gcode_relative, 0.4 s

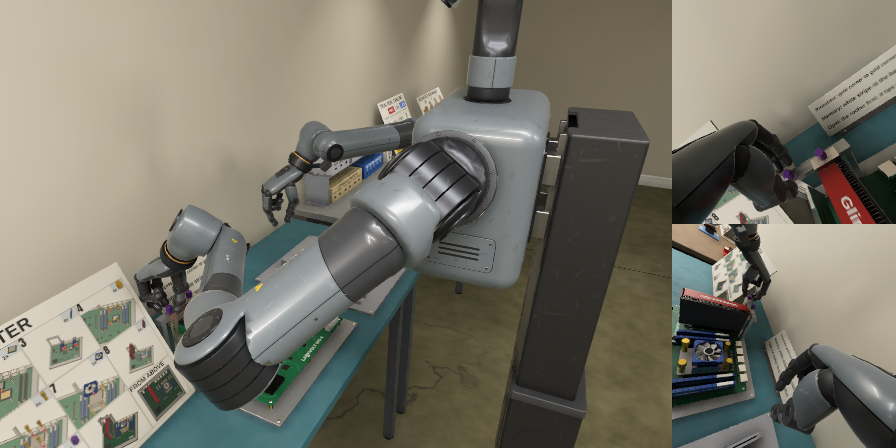R 533 -185 209, 0 0 -100, 74 67 0, 7, tips 16 30 124, 25 63 125, 6 44 74, -13 40 67. L 593 163 154, 0 0 -100, -100 -4 0, 20, tips 17 -29 124, 25 -65 125, 6 -65 125, -13 -40 66. Base. Camera -33 741 702, 37 -83 -43, -91 -41 0

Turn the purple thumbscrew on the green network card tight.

T1 G91 G1 X0.0 Y0.0 Z0.0 A0.0 B0.0 C0.0 S7.5
T2 G91 G1 X0.0 Y-0.7 Z-1.2 A0.0 B0.0 C0.0 S20.0
